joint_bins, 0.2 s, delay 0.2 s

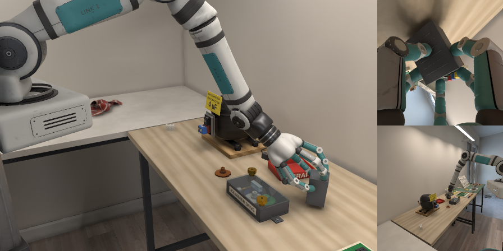R joints 30 61 92 62 -32 -31, 603 -454 75, 28 -71 -65, 24 -60 76, 56, tips 0 -35 146, 35 -10 146, 21 30 146, -21 30 145, -35 -11 146. Torso joints 831. Base. Camera -208 -804 550, 65 67 -36, 71 -71 -3

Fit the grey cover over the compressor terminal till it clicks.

128 122 131 132 129 123 84 128 128 128 128 128 128 128 128 128 128 128 128 128 128 128 128 128 128 128
